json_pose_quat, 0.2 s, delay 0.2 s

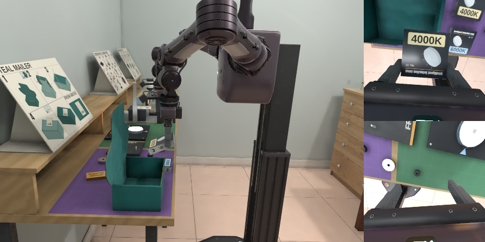R 390 -219 153, -1 0 -100, 28 -96 0, 98. L 338 221 172, 0 0 -100, 1 -100 0, 89. Base. Camera 319 1149 504, -3 -96 -28, -100 2 3
{"right": {"position": [0.390, -0.219, 0.153], "rotation": [0.001, -0.990, -0.139, 0.003], "gripper": 0.098}, "left": {"position": [0.338, 0.221, 0.172], "rotation": [0.001, 1.000, 0.004, -0.001], "gripper": 0.089}, "base": [0.000, 0.000, 0.000]}

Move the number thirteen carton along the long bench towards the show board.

{"right": {"position": [0.390, -0.220, 0.153]}, "left": {"position": [0.337, 0.220, 0.173], "gripper": 0.087}, "base": [0.000, -0.009, 0.000]}
